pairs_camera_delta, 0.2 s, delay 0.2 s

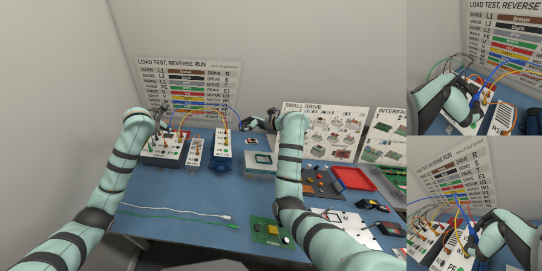R 155 -32 595, -87 42 28, 3 -51 86, 2, tips 16 28 89, 16 46 91, 6 38 53. L -141 -29 581, 59 26 76, 69 31 -65, 2, tips 14 -27 90, 16 -46 91, 5 -38 53. Base. Head -7 36. Camera 602, 1 -75 -66

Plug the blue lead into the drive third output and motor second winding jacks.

R: position x=-16 y=+2 z=+56 rotation rx=+11.1 ry=-4.4 rz=+6.0 grip=-2 thumb thumb_x=+2 thumb_y=+15 thumb_z=-8 index index_x=+4 index_y=-16 index_z=-11 middle middle_x=+0 middle_y=+0 middle_z=+0 | L: position x=+11 y=+29 z=+83 rotation rx=+14.9 ry=+3.6 rz=-8.2 grip=-2 thumb thumb_x=+3 thumb_y=-17 thumb_z=-8 index index_x=+4 index_y=+17 index_z=-13 middle middle_x=+0 middle_y=+0 middle_z=-1 | base forward=+0 left=+0 turn_left=+0.0
